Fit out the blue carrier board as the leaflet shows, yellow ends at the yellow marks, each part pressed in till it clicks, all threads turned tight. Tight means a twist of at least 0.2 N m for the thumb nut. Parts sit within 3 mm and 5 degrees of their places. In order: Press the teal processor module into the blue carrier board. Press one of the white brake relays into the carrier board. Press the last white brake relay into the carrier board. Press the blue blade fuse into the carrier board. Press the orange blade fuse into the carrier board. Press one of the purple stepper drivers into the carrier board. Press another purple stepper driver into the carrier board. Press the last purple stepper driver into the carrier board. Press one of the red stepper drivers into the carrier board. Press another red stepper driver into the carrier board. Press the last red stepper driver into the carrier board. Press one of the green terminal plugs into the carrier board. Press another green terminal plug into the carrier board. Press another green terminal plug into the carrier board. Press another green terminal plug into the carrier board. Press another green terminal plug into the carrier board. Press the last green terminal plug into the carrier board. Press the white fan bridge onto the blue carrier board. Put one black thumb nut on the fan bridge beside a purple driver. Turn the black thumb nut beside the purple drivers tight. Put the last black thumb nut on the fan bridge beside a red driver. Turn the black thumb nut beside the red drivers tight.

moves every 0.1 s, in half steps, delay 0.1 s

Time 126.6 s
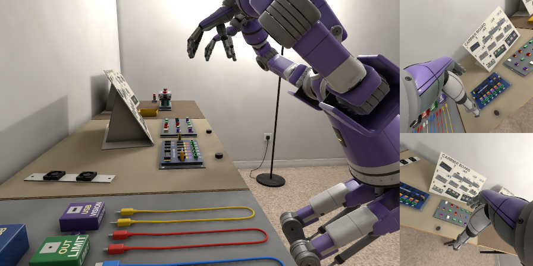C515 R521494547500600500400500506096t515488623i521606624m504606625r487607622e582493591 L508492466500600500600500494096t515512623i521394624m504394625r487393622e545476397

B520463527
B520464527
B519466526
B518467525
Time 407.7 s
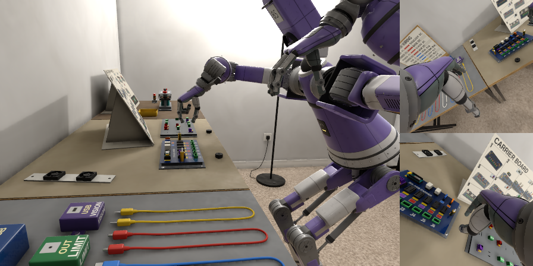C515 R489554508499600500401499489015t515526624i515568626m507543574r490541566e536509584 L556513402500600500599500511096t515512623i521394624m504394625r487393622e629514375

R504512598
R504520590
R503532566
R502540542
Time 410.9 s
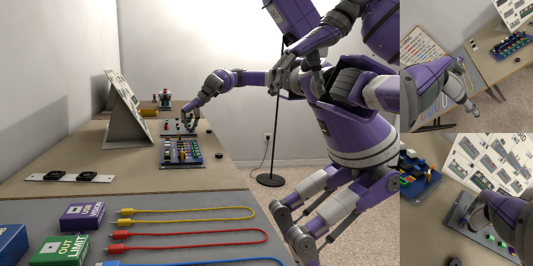C515 R490569535500600500401500489001t515534624i516557625m507544573r490541564e551518604 L556513402500600500599500511096t515512623i521394624m504394625r487393622e628514375

R501442488m500500497r500500497e490468490
R497422472m500500497
R496426442m500500497r500501497
R496446416
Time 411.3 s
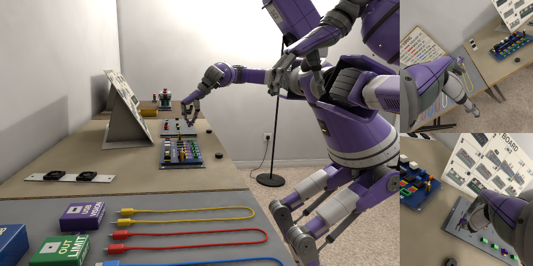C515 R490558532499600500401499489001t515534624i516557626m507544569r490541560e549512602 L556513402500600500599500511096t515512623i521394624m504394625r487393622e628514375

R492472398m500500497r500501497
R491488388
R493498388m500500497r500501498
R493500384
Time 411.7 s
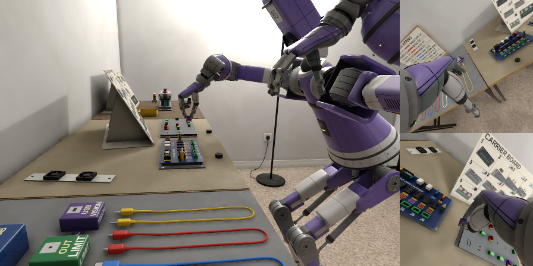C515 R488551512500600500401500490001t515534624i516557626m507544566r490542557e537508586 L556513402500600500599500511096t515512623i521394624m504394625r487393622e628514375

R493500388m500501497r500501499e464486396
R493500386e472486395
R493500388e480496395
R493504390500498500500
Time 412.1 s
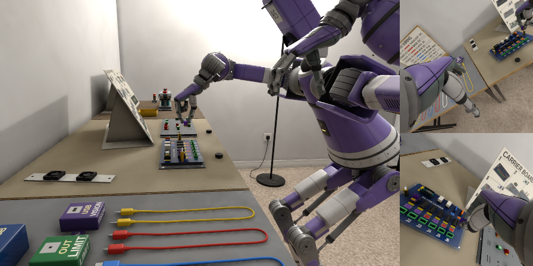C515 R487551487500600500401500490002t515534624i516557626m507545563r490543556e529506563 L556513402500600500599500511096t515512623i521394624m504394625r487393622e628514375

R492514394
R492528402
R495542430
R498550456
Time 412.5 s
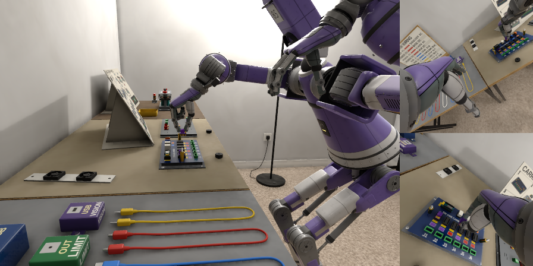C515 R485554464501600501401501489002t515534624i516557626m507545563r490543556e527508541 L556513402500600500599500511096t515512623i521394624m504394625r487393622e628513375

R497544482
R498528496
R500512500
R500506502
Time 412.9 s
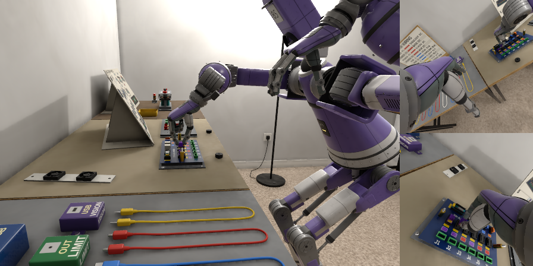C515 R485562458501600500401501489002t515534624i516557626m507545563r490543556e528512535 L556513402500600500599500511096t515512623i521394624m504394625r487393622e628513375

hold
hold
hold
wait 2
R498502500500504500500
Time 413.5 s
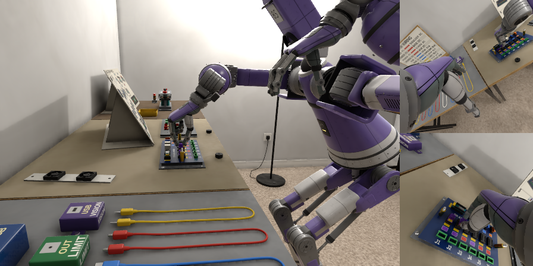C515 R485563458500600500401500489002t515534624i516557626m507545563r490543556e528513535 L556513402500600500599500511096t515512623i521394624m504394625r487393622e628513375

R498506500500506500500t502512497
hold
R500506500
R500506500
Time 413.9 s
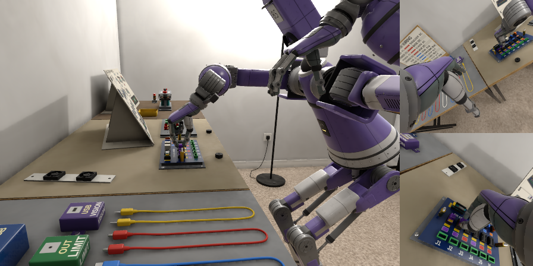C515 R485564458500600500400500491002t515534625i516557626m507545563r490543556e528513534 L556513402500600500599500511096t515512623i521394624m504394625r487393622e628513375

R500506500
R500504500
R500504500
hold
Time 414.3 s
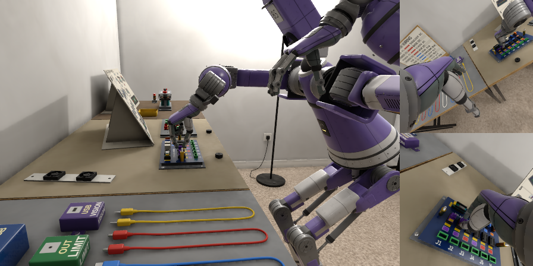C515 R485565458500600500400500491002t516534625i516557626m507545563r490543556e528514534 L556513402500600500599500511096t515512623i521394624m504394625r487393622e628513375

hold
hold
R500502500t503519493i504482493m500500501
R500506500t504528488i505474487
R500510500i505473486
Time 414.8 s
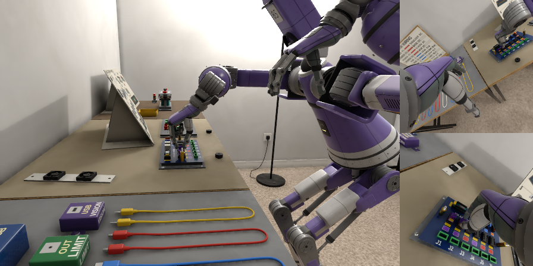C515 R485565458500600500400500491001t516534625i517557626m507545563r490543556e528514534 L556513402500600500599500511096t515512623i521394624m504394625r487393622e628513375

R500514500t503529488i502471486m500500499
R500514500i505472486
R500520502i505473487
R500522502
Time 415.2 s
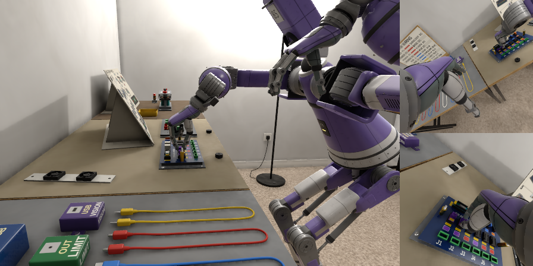C515 R485566458500600500400500491001t515535624i516556626m507545563r490543556e528514534 L556513402500600500599500511096t515512623i521394624m504394625r487393622e628513375

R500524502
Rt503528488i505472486
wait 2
R500514500
R500506500
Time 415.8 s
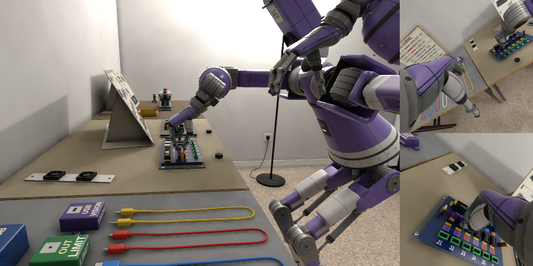C515 R485566458500600499400500491000t515535624i516557626m507545563r490543556e528515534 L557513402500600500599500511096t515512623i521394624m504394625r487393622e629513375

R500500498
R500496498
R500494500
hold
hold
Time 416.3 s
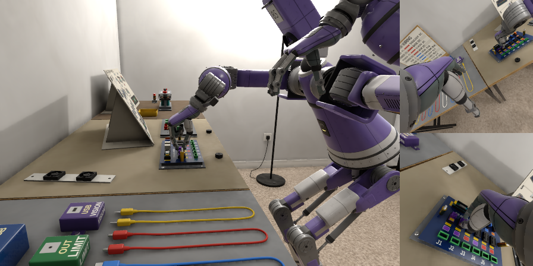C515 R485566458501600500400501491001t515535624i516557626m507545563r490543556e528514534 L556513402500600500599500511096t515512623i521394624m504394625r487393622e628514375

R500496500t501515495i502485494
R500498500t500501500i500499500
Rt500499500i500501500
R500498500t500499500i500502500
Rt500498499i500502499
Rt500498499i500502499
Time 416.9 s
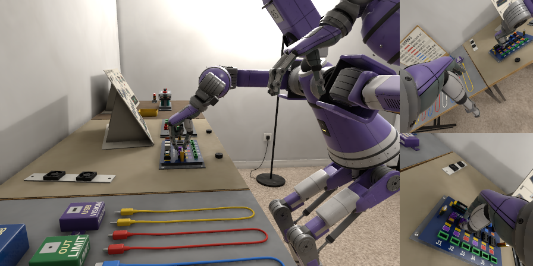C515 R484566458500600500400500491004t515532625i516559626m507545563r490543556e528514534 L556513402500600500599500511096t515512623i521394624m504394625r487393622e628513375

Rt500492499i499508499m500499504r500499504
Rt500493500i499508500r500498506
Rt500495500m499499508r500497507
R500498500r500499505
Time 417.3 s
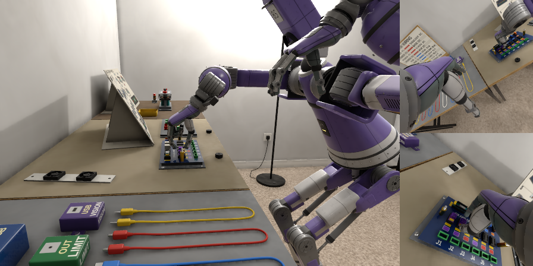C515 R484566458500600500400500491014t515526624i515566625m507544566r490541560e528514534 L556513402500600500599500511096t515512623i521394624m504394625r487393622e628513375

R500486500r500500504
R500472504m500501503r500500503
R501458520m500500502
R500450542m500500502
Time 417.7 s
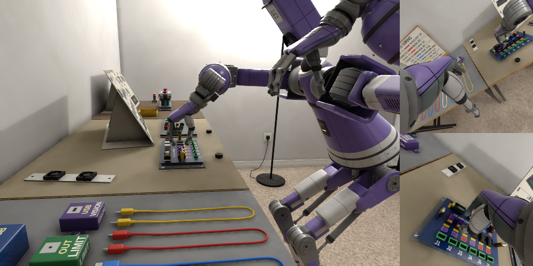C515 R485560460500600500400500491015t515525624i515568625m506544572r490540566e528511536 L556513402500600500599500511096t515512623i521394624m504394625r487393622e628513375

R499458574t500501500m500500502
R500474596
R499490608
R499498610500498500500m500500501
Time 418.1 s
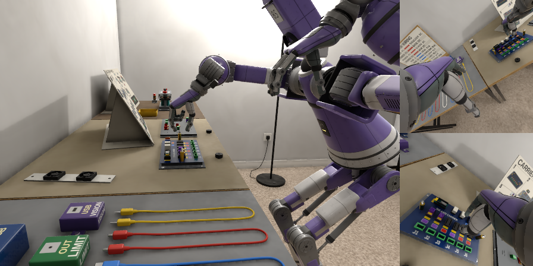C515 R485554475500600500400500491015t515526624i515568625m506543574r490540566e527508549 L556513402500600500599500511096t515512623i521394624m504394625r487393622e629514375

R499500612
R501500610
R499502610
R499502610
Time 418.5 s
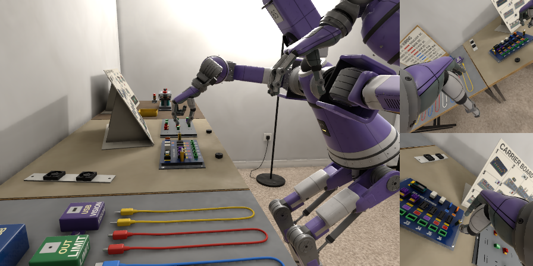C515 R485554499499600500400499490014t515526624i515568625m506543574r490540566e531508572 L556513402500600500599500511096t515512623i521394624m504394625r487393622e629514375

R499500610
R499500610500498498500
R499500612
R501500610
